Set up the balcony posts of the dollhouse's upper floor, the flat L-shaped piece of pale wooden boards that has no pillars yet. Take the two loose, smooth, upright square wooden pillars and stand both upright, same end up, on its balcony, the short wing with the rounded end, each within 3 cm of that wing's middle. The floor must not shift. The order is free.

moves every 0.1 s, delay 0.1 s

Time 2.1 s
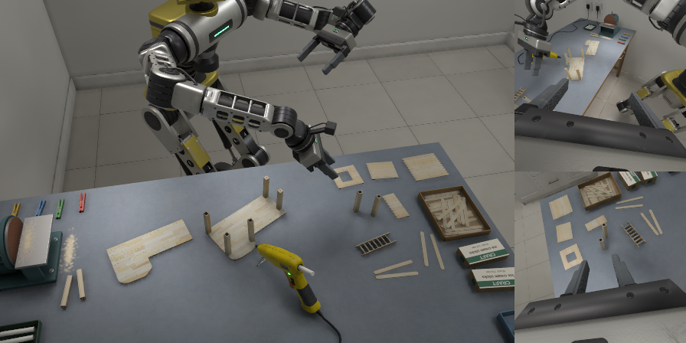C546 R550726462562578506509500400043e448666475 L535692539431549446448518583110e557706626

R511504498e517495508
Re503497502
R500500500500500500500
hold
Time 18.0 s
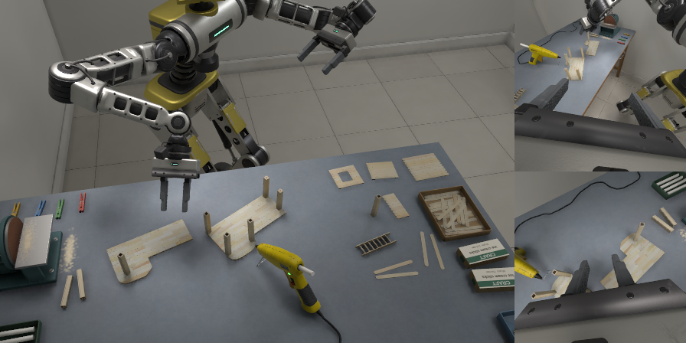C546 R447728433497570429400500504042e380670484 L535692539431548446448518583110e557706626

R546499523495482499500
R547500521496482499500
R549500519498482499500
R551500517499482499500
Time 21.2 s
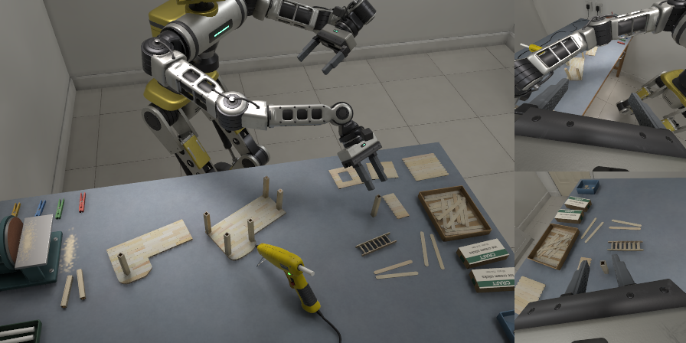C546 R579737460549564441423500436042e480699496 L535692539431548446448518583110e557706626

R506525493500501500500e510504514
R506526493e511505517
R506522494e511505518
R504519496e510506517
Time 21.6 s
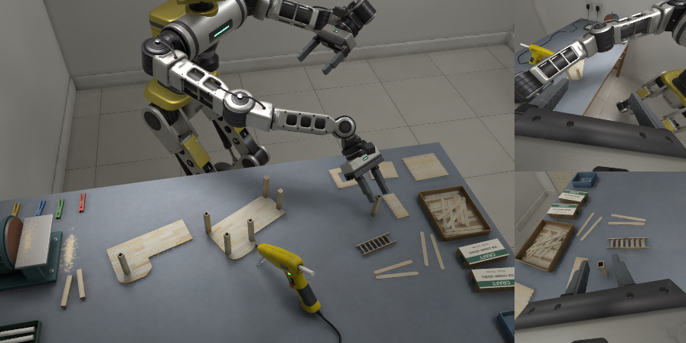C546 R582747458548565441422500437042e485702503 L535692539431548446448518583110e557707626

R503514497
R501510498
R500507499
R500503499
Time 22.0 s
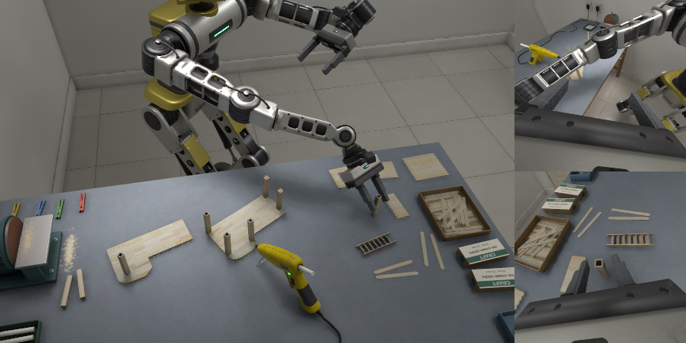C546 R582752457548564441422500437042e487703507 L535692539431548446448518583110e557706626

hold
hold
R501499500500500500467
hold
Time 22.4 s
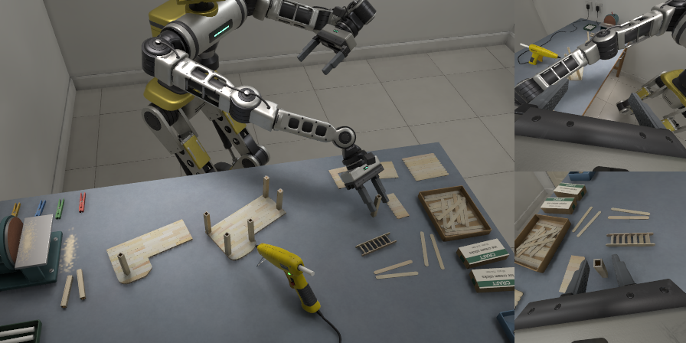C546 R583752456548565441422500437027e488703508 L535692539431548446448518583110e557706626

hold
hold
R499500500
R499496500500500500496
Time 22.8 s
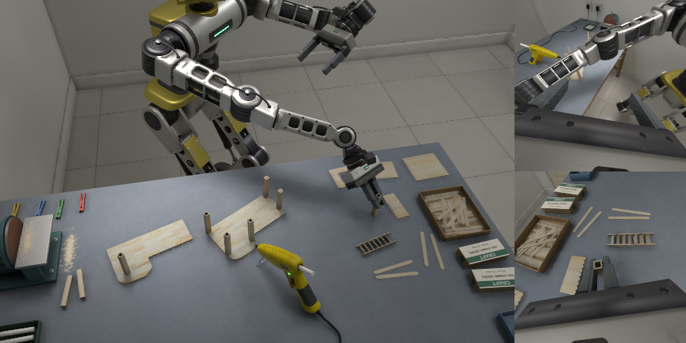C546 R583752457548565441422500437012e488703509 L535692539431548446448518583110e557706626

R500490500
R500479500
R499470499
R495461498
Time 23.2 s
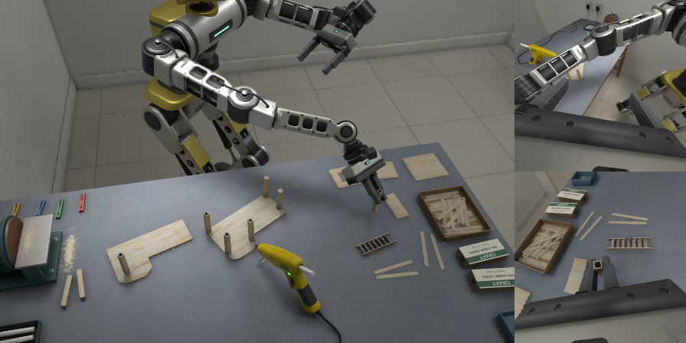C546 R582744456548564441422500437012e486700503 L535692539431548446448518583110e557706626

R489455497500501500500
R477456493500506500500
R465463489500510500500
R454475486500512500500
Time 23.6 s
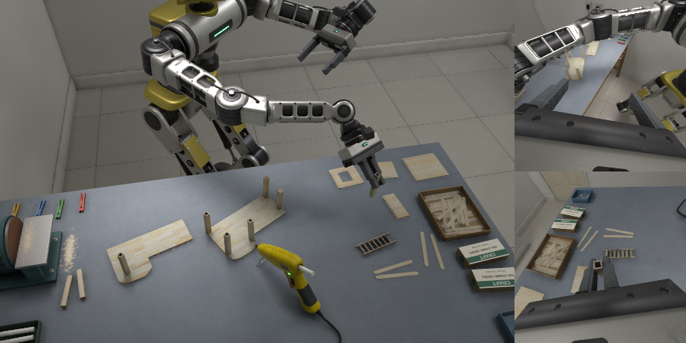C546 R573726454544564437418500443012e477693491 L535692539431548446448518583110e557706626

R448487485500513500500
R445495484500513501500
R445499484501513501500
R444501484501513500500
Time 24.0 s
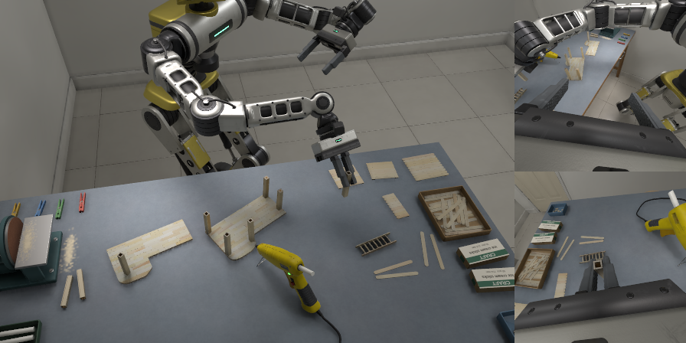C546 R550722447532564430409500459012e461692478 L535692539431548446448518583110e557706626

R444502484500513500500
R444502484500513501500
R444502484500513501500
R444501484501513501500
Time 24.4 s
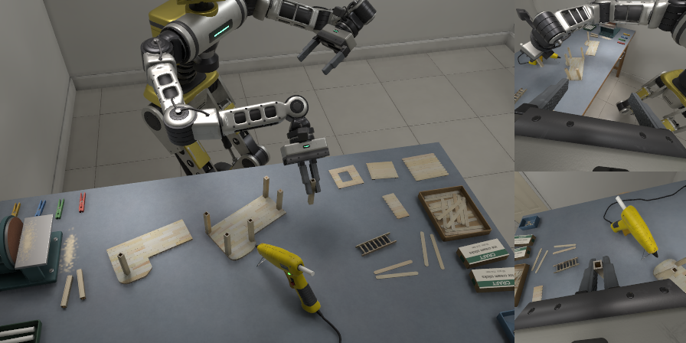C546 R526722440518564425403500476012e445692471 L535692539431548446448518583110e557706626

R444501484501513500500
R444501485500513500500
R444501485500513501500
R445501485500513501500
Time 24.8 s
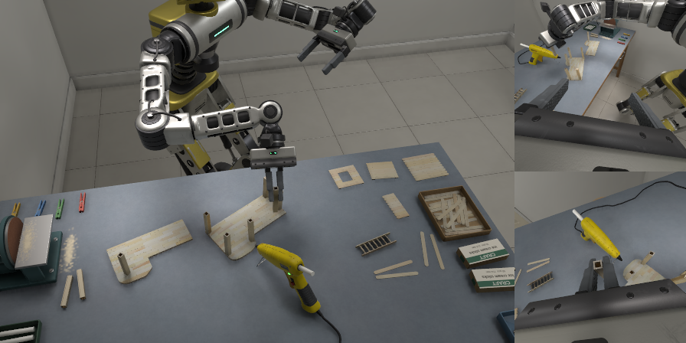C546 R502722433504564423400500495012e429693468 L535692539431548446448518583110e557706626

R445501485500513500500
R445501485500513500500
R444500486501513500500
R445500486500513501500
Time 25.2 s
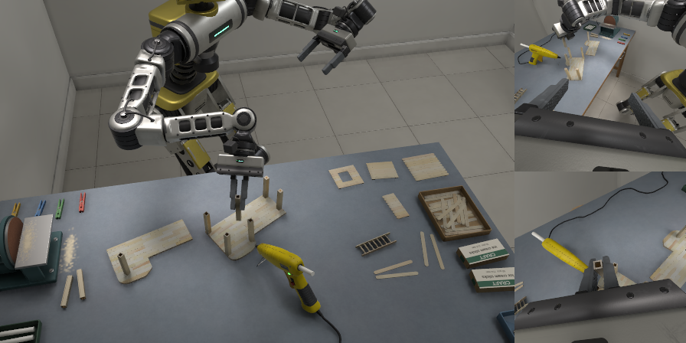C546 R482722427491564424401500512012e416692468 L535692539431548446448518583110e557706626

R445500486500512501500
R445500486500512500500
R445500486500513500500
R445500486500513500500
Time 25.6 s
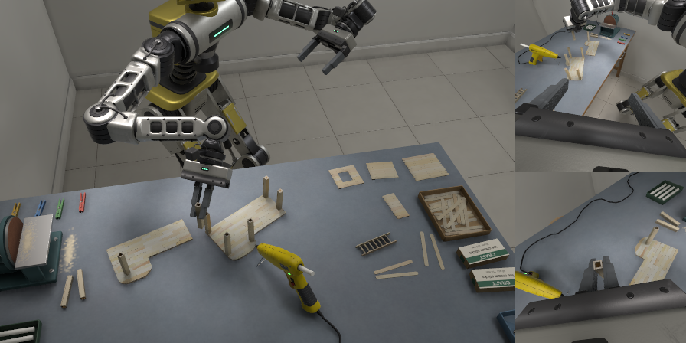C546 R455722420475564427405500532012e397690473 L535692539431548446448518583110e557706626

R445501486500512500500
R446505487500511500500
R448510488500510500500
R455522489500507500500
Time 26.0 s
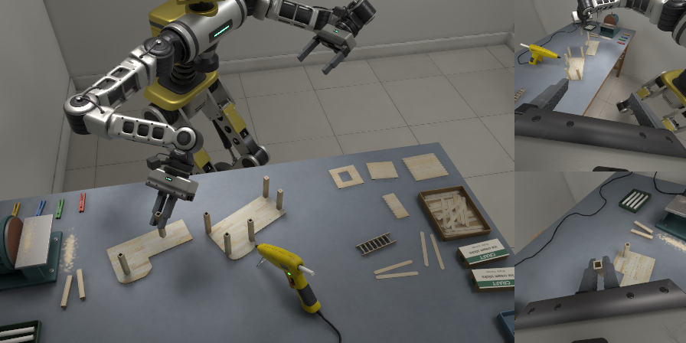C546 R431724414464564433412500548012e384687479 L535692539431548446448518583110e557706626

R463532490
R477536494
R489534497
R497526499
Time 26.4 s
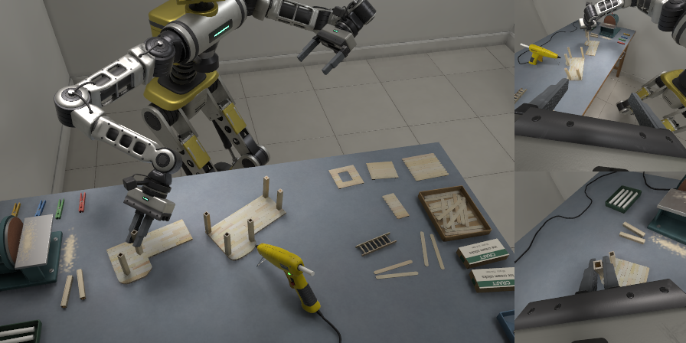C546 R421737411462564433413500550012e380685482 L535692539431548446448518583110e557706626

R500516500
R501507501
hold
R500500500
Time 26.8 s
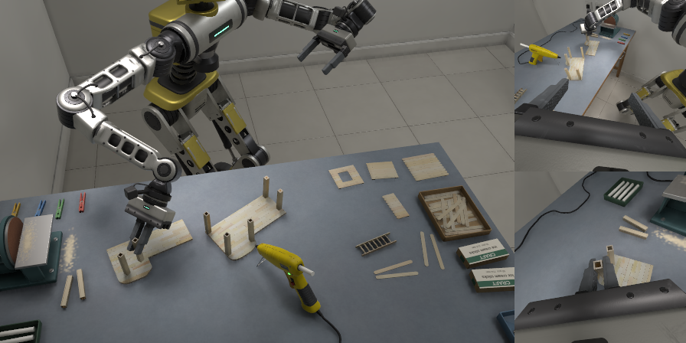C546 R420743411462564433413500550012e381686481 L535692539431548446448518583110e557706626

hold
R500501500
R500504500
R500508499
R500511499
R500513499
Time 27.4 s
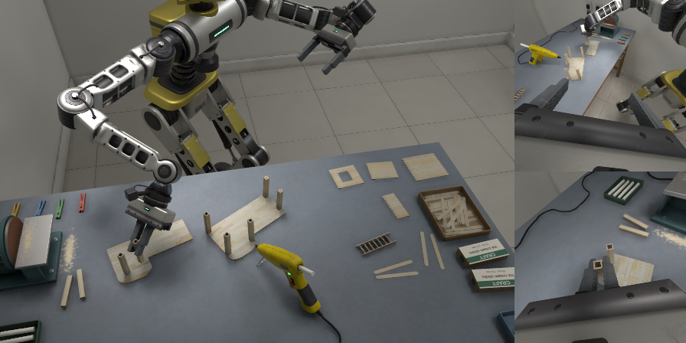C546 R420745411462564433413500550012e381686481 L535692539431548446448518583110e557706626

R500512499
R500510500
R500507500
R500504500
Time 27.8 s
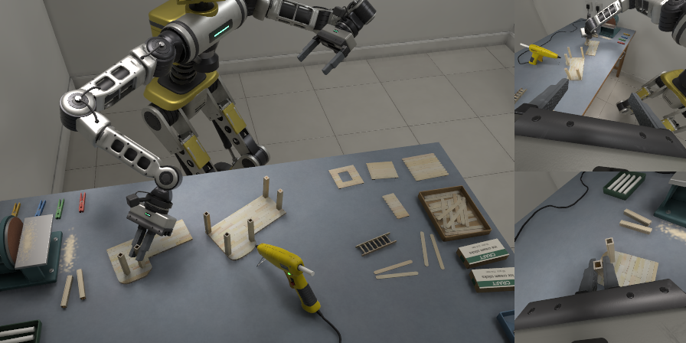C546 R420750411462564433413500550012e383687480 L535692539431548446448518583110e557706626

R500502500
hold
hold
R500500500
hold
hold
hold
R500500500500500500518
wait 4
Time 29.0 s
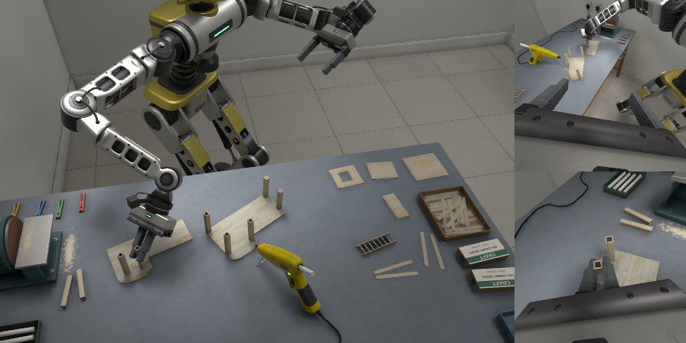C546 R420751411462564433413500550012e383687480 L535692539431548446448518583110e557706626

hold
hold
hold
R500499501
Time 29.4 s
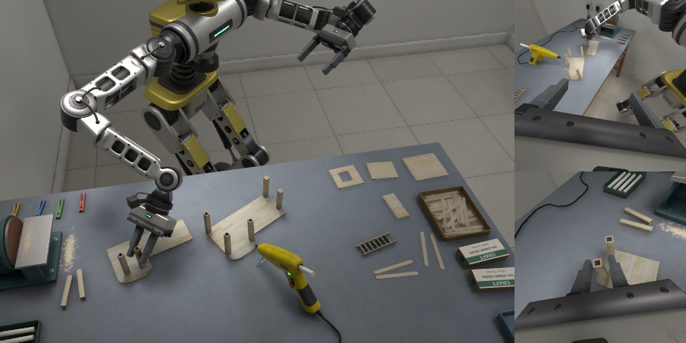C546 R420751411462564433413500550030e383687480 L535692539431548446448518583110e557706626

R501495503
R504487506
R507476512
R510468518500500500512
